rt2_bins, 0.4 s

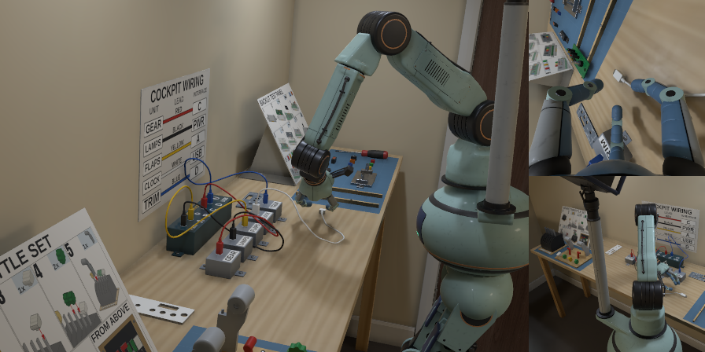R 375 90 63, 0 -77 -64, -1 64 -77, 47, tips 0 -31 147, 27 17 147, -28 16 147. Base. Camera 82 1816 636, 24 -93 -29, -96 -28 7

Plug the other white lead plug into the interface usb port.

0 128 115 119 128 128 131 188 128 132 128 125 126 128 131 127 128 128 128 128
